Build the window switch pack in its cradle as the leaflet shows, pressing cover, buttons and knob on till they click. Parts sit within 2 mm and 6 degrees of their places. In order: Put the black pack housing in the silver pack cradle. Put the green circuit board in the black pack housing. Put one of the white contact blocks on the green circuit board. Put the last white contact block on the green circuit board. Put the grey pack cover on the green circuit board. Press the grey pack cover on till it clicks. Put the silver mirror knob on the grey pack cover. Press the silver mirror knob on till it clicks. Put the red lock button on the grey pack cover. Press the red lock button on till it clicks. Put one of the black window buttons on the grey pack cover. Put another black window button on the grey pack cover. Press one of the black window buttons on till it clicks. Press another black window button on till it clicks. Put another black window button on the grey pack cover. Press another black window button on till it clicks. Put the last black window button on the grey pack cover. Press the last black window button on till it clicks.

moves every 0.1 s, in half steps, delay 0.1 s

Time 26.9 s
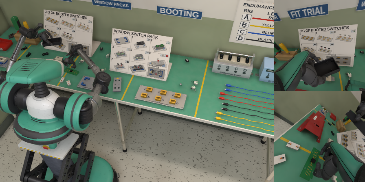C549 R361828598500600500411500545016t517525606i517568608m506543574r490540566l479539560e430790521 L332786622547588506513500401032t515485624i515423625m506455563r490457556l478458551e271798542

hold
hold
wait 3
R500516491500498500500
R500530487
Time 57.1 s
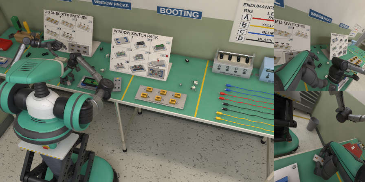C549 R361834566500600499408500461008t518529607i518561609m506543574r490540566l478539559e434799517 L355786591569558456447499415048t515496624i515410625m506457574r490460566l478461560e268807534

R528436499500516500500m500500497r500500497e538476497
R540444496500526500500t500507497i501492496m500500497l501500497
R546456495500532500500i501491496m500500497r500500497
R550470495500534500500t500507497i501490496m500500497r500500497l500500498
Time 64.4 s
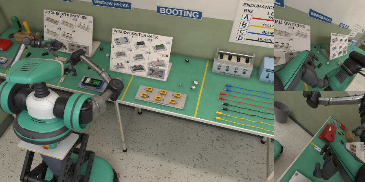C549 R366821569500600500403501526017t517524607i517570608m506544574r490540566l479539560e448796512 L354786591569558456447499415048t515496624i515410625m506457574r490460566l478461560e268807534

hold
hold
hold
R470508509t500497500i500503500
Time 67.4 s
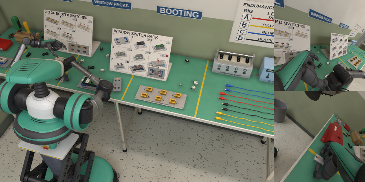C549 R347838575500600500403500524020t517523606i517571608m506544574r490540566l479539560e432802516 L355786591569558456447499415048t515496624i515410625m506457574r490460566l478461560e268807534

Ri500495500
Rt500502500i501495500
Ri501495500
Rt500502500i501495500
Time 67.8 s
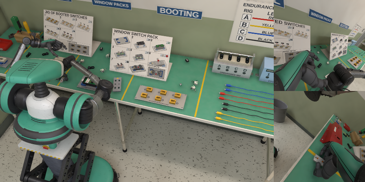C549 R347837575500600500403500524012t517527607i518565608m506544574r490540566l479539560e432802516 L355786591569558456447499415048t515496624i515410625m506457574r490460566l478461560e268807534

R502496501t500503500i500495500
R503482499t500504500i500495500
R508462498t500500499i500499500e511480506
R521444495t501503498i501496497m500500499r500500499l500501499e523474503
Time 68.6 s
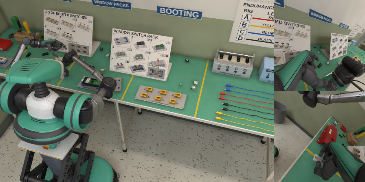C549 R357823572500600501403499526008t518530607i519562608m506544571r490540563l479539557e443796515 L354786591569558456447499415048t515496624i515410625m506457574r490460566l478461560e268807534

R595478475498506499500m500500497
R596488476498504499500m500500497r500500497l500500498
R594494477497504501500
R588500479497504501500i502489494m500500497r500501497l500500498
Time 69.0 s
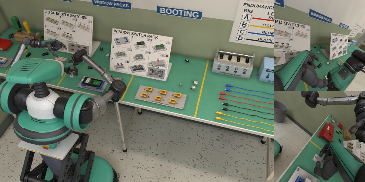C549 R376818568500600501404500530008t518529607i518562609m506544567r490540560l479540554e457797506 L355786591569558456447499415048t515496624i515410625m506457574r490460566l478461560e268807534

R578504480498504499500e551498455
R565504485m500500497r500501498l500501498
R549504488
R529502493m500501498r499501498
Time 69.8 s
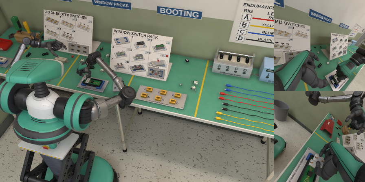C549 R394819563500600500405500532009t518529608i518562608m506545563r490542556l478541551e467797497 L355786591569558456447499415048t515496624i515410625m506457574r490460566l478461560e268807534

R561504487491500500500
R577510482488498501500
R573516482487496502500t499510494r500501500l500501500
R555522486488498501500
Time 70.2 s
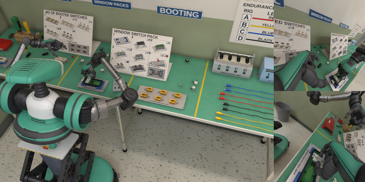C549 R406821560500600494405502531009t518529608i518562608m506545563r490542556l478541551e472797491 L355786591569558456447499415048t515496624i515410625m506457574r490460566l478461560e268807534

R537528490
R519526494
R505520498
R500514500498498499500
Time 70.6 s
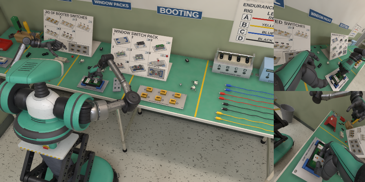C549 R413826558499600490405502531009t517530607i518562609m506545563r490543556l478542551e473799488 L355786591569558456447499415048t515496624i515410625m506457574r490460566l478461560e268807534

R500510500
R500504500500500500500
hold
hold
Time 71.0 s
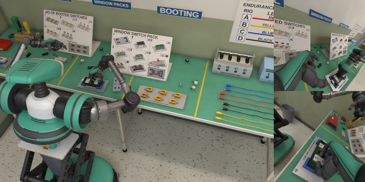C549 R413828559500599490405503530009t517530607i518562609m506545563r490543556l478542551e473799488 L355786591569558456447499415048t515496624i515410625m506457574r490460566l478461560e268807534

hold
R500500500
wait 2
R498500499
R496500500
R496502500500502500500
R497504501
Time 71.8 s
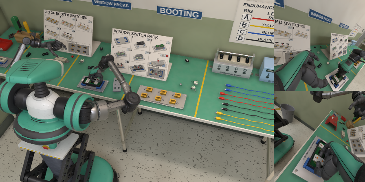C549 R412828559500599490405503530009t517530607i518562609m506545563r490543556l478542551e473799488 L355786591569558456447499415048t515496624i515410625m506457574r490460566l478461560e268807534

R500506500
R500508500
R501508498
R500506500
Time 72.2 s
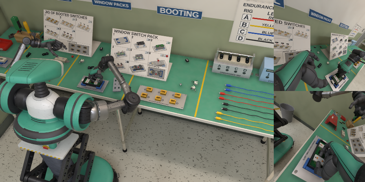C549 R412829559500599490405503531009t518530607i518562609m506545563r490543556l478542551e473800487 L355786591569558456447499415048t515496624i515410625m506457574r490460566l478461560e268807534

R500508500
R498506499
R498506499
R500508500
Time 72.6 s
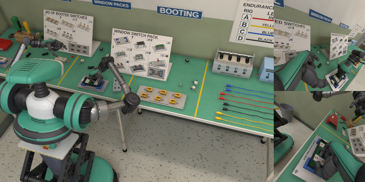C549 R412830559499600490405503531009t518529607i518562608m506545563r490543556l478542551e473800487 L355786591569558456447499415048t515496624i515410625m506457574r490460566l478461560e268807534

R500500500
hold
hold
hold
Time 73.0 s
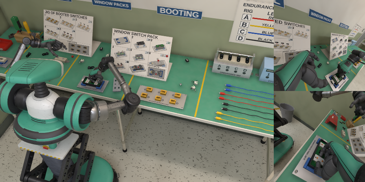C549 R412830559499599490405503531009t518530607i518562608m506545563r490543556l478542551e473800487 L355786591569558456447499415048t515496624i515410625m506457574r490460566l478461560e268807534

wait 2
Rt499505497i501494497
Rt500501500i500499500
Rt500499500i500501500
Rt500498500i500502500
Rt500497500i500503500
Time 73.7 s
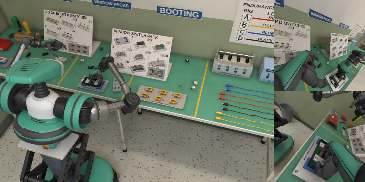C549 R412830559500599490405503531010t518529607i518562608m506545563r490543556l478542551e473800487 L355786591569558456447499415048t515496624i515410625m506457574r490460566l478461560e268807534

Rt500497500i500504500
Rt500495500i499509500m500499504r500498502l500499501
Rt499497499i498509500m500499506r500499504l501498505
Rt499499499i498508500m500500507l500499503
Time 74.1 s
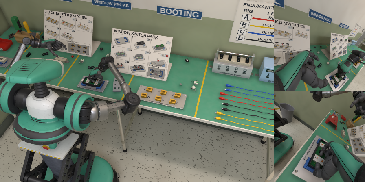C549 R412830559500599490405503531017t517524607i517569607m506544566r490541558l478541553e473800487 L355786591569558456447499415048t515496624i515410625m506457574r490460566l478461560e268807534

Rm500500506r500499506l501498504
R498498499m500500505l501499504
R497492501r500499505l501499504
R497478501m500500502r500500502l500500502
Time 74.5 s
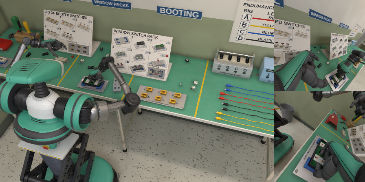C549 R413830558500599490405503531018t517524606i517570607m506544573r490540564l479539558e473800487 L355786591569558456447499415048t515496624i515410625m506457574r490460566l478461560e268807534

R497458501i499503502r500500502l500500501
R498444499i499500501l500500501
R500438500i500497500
R500442500
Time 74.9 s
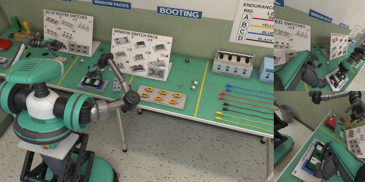C549 R412820559500600490405503531019t517524606i517572608m506544574r490540566l479539560e473797489 L354786591569558456447499415048t515496624i515410625m506457574r490460566l478461560e268807534

R500448500
R500464500i500499500
R500482500
hold
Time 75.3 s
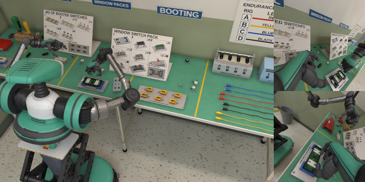C549 R412812559500599490405503531017t517524606i517570608m506544574r490540566l479539560e473794491 L355786591569558456447499415048t515496624i515410625m506457574r490460566l478461560e268807534

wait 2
Rt501500501i500501502
Rt501495507i498507509
Rt502483516i498520516
Rt499471516i499526514
Rt500471509i501526505
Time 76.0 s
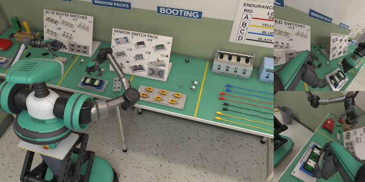C549 R412812559499599490405503531035t518514619i514585622m506544574r490540566l479539560e473794491 L355786591569558456447499415048t515496624i515410625m506457574r490460566l478461560e268807534

Rt498480501i501515500
Rt498491499i500507499
hold
hold
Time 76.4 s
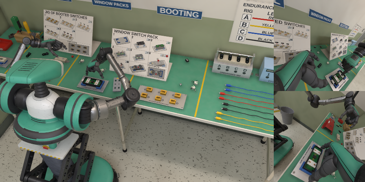C549 R412812559499599490405503531071t516488623i515606624m506544574r490540566l479539560e473794491 L355786591569558456447499415048t515496624i515410625m506457574r490460566l478461560e268807534

Rt500505501i500496501 L503522490500512500500
Rt500511501i500491501 L508544481500524500500
Rt500512501i500488501 L512554477500532500500
Rt500513500i500491500 L512552477501536498500
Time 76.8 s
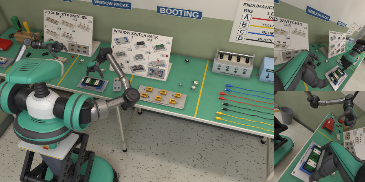C549 R412812559499599490405503531059t515496624i515597626m506544574r490540566l479539560e473794491 L355792588564558449438499422048t515496624i515410625m506457574r490460566l478461560e270810534

Rt500512500i500490500 L511550479500540500500
Rt500512500i500489500 L510546481500540500500
Rt500513500i500490500 L510542481500536500500
Rt500511500i500490500 L510540481500532500500
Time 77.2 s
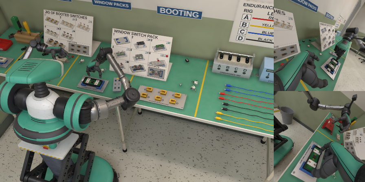C549 R412812559500599490405503531037t515511625i515583626m506544574r490540566l479539560e473794491 L357802583548558433419500442048t515496624i515410625m506457574r490460566l478461560e277812537

Rt500509500i500489500 L508534484500528500500
Rt500501500i500496500 L507530488500522500500
Rt500504499i500494499r500500499l500500499 L504518493500512500500
Rt499500500r500500499l501500500
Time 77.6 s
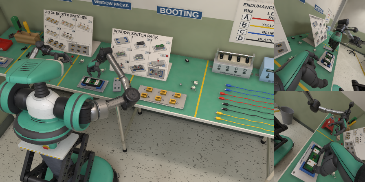C549 R412812559500599490405503531024t515520625i515574626m507544574r490540566l479539560e473794491 L358809580535557426410500457048t515496624i515410625m506457574r490460566l478461560e281813539

Rt500503500i500496500r500501500
Rt500501500r500500501
Rt501509499i501492499m500500499r500500499l500500499
Rt500501500i500498500m500500501r500499500l499500500
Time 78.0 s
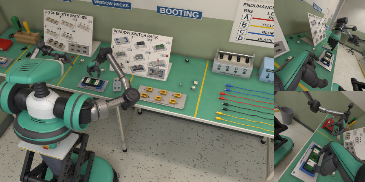C549 R412812559499599490405503531017t515524624i516568625m507544574r490540566l479539559e473794491 L358809580534557426409500458048t515496624i515410625m506457574r490460566l478461560e282813539

Rt500506499i500493499m500500499r500500499l500500499 B500494499
Rt499498501i499504501m500500501r500500501l500500501 B500484499
B499473498
B499462497
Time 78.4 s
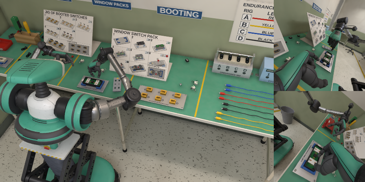C549 R417812557500599490405503531015t515525624i515568626m507544574r490540566l479539560e478794489 L363809579535557426409500458048t515496624i515410625m506457574r490460566l478461560e287813537

Rt500499500 B499453496
L504498497 B499445496
B498440495
B498436495
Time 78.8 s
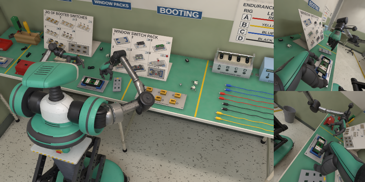C549 R440812549500599490405503532017t515524625i515569626m507544574r490540566l478539560e499794480 L386809571533557425409500459048t515496624i515410625m506457574r490460566l478461560e309813531

B498435495
B499435495
B499439495
B499444495
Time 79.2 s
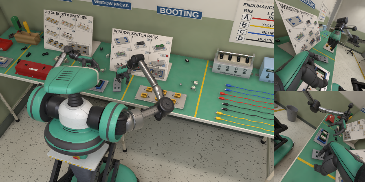C549 R467812539499599490406502534017t515524625i515569626m507544574r490540566l478539560e525794470 L413809562532558425408499460048t515496624i515410625m506457574r490460566l478461560e335813523

B498451496
B499460497
B499471497
B500482498
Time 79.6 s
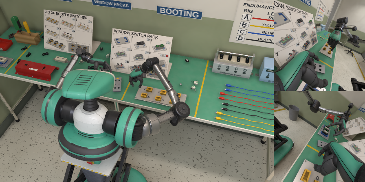C549 R484812532499600490406502535017t515524625i515569626m507544574r490540566l479539560e541794462 L431809555531558425408499461048t515496624i515410625m506457574r490460566l478461560e352813517

hold
hold
hold
hold
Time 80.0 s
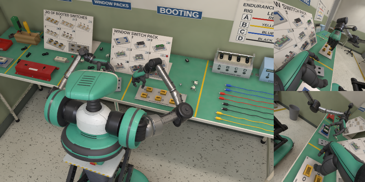C549 R485812531499599490406503535017t515524625i515569626m507544574r490540566l479539560e543794462 L432809555531557424408500461048t515496624i515410625m506457574r490460566l478461560e354813517

hold
hold
hold
L510506503508508502500
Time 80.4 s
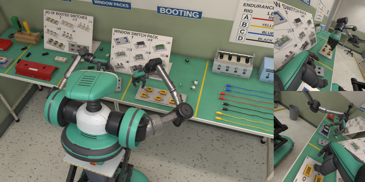C549 R485812531499599490406503535017t515524625i515569626m507544574r490540566l478539560e543794462 L432809555531557424408500461048t515496624i515410625m506457574r490460566l478461560e354813517

L522512505515516506500
L531514505521520507500
L533516506524522506500
L531518505526524507500
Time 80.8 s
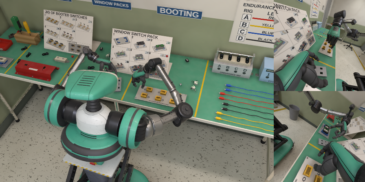C549 R485812531499599490406503535017t515524625i515569626m507544574r490540566l479539560e543794462 L437813557519568429404500474048t515496624i515410625m506457574r490460566l478461560e361811521

L528520503527524505500
L526524502528524503500
L526528502528524503500
L525530504524522501500
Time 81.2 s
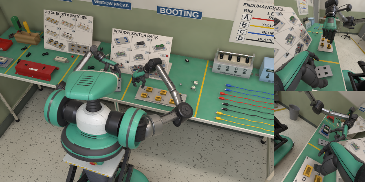C549 R485812531499599490406503535017t515524625i515569626m507544574r490540566l479539560e543794462 L442818558505581442400500491048t515496624i515410625m506457574r490460566l478461560e368808525

L520534504520518501500
L515538501513510500500
L507542499507504499500
L503532499
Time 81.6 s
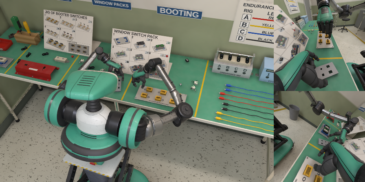C549 R485812531499599490406503535017t515524625i515569626m507544574r490540566l478539560e543794462 L445827559500586450400500500048t515496624i515410625m506457574r490460566l478461560e371809524

L500516500
L500506500
L500504500
hold
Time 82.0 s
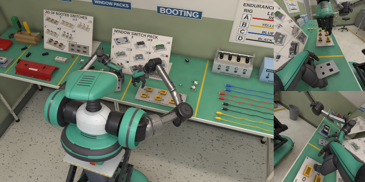C549 R485812531499599490406503535017t515524625i515569626m507544574r490540566l479539560e543794462 L446829559500587450400500500048t515496624i515410625m506457574r490460566l478461560e371810524

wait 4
L501498498
hold
hold
hold
L500506496
L502512492
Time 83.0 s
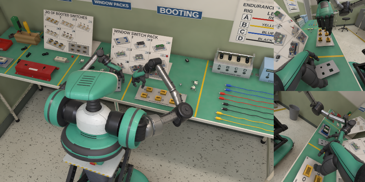C549 R485812531499599490406503535017t515524625i515569626m507544574r490540566l479539560e543794462 L446829559500587450400500500048t515496624i515410625m506457574r490460566l478461560e371810524

L501516494
L500516496
L499514497
L501512498
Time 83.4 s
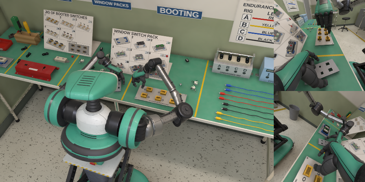C549 R485812531499599490406503535017t515524625i515569626m507544574r490540566l478539560e543794462 L446833558500587450400500500048t515496624i515410625m506457574r490460566l478461560e370812523

L500508500
L500506500
Lt499500500
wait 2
L498500499t499495500i500505500
L498498499
